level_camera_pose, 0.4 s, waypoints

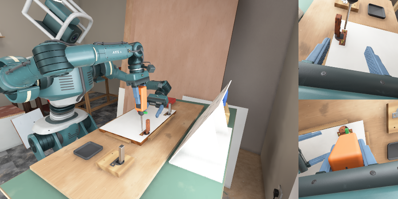R -38 220 659, 12 99 -6, -51 1 -86, 42. L 1 329 753, -43 49 -76, -87 1 50, 74. Base. Camera 430, 0 32 95, 100 1 0
R490555415512599494449501414042 L500582438457549424413501550074 B500500500

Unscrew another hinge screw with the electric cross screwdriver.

R490556414511599494449500414032
